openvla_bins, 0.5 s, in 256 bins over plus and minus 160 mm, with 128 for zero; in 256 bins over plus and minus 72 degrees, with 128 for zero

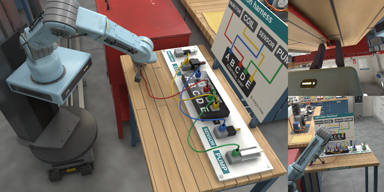R -30 -148 1130, -11 16 98, -98 14 -13, 29. Base. Camera 744, 1 -68 -73

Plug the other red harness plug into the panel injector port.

128 128 128 128 129 129 0 128 128 128
